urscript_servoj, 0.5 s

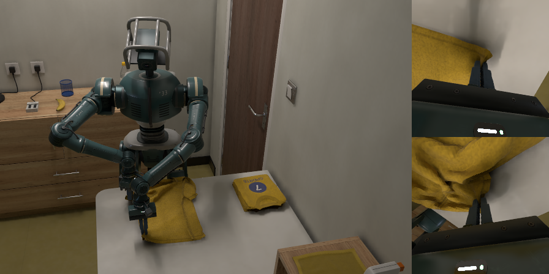R joints 83 30 -118 117 -111 66 20, 326 -99 823, -1 -1 -100, 96 -29 -1, 5. L joints 78 -5 -109 50 -101 65 -110, 564 -27 825, 21 5 -98, 15 -99 -2, 3. Torso joints 432. Base. Camera 1883 73 2077, -85 9 -51, 9 100 3
servoj([1.4481, 0.5216, -2.0646, 2.0405, -1.9366, 1.1433, 0.3486]) # right
rq_move(243) # right
servoj([1.3613, -0.0822, -1.9010, 0.8752, -1.7602, 1.1300, -1.9132]) # left
rq_move(247) # left
set_torso([0.432])
set_base([0.000, 0.000, 0.0000])

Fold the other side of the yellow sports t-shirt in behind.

servoj([1.5590, 0.5659, -2.0027, 2.1862, -1.8775, 1.2400, 0.3930]) # right
rq_move(239) # right
servoj([1.4516, -0.0190, -1.8803, 1.0201, -1.7565, 1.1784, -1.8415]) # left
rq_move(254) # left
set_base([0.000, 0.000, 0.0001])
